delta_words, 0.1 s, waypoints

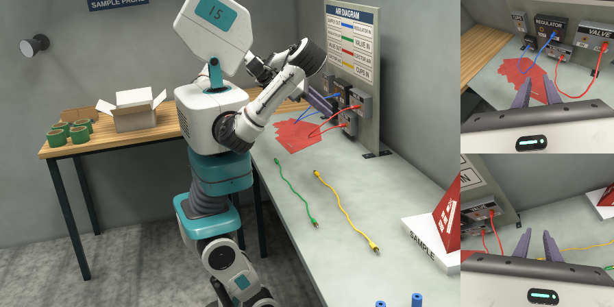R 285 526 1517, 68 73 3, -19 22 -96, 32. L 179 550 1803, 50 68 54, 72 4 -70, 32. Base. Camera 795, -5 39 92, 99 12 0

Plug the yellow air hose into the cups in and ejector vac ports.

R left 4 up 3 near 29 tipnear 5 cw 2 L left 8 up 7 near 16 tipnear 1 ccw 2 B500500500
